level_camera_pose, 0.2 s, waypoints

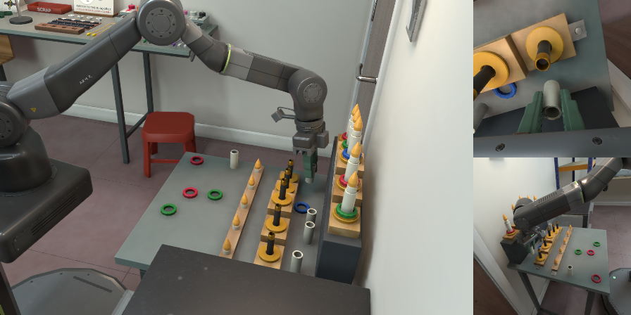R 215 612 893, 15 98 -8, 49 0 87, 21. Base. Camera 680, 2 54 84, 100 -4 0
R554653473515598492549500587021 B500500500

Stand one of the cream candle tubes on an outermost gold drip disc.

R551643475515599492549500587018
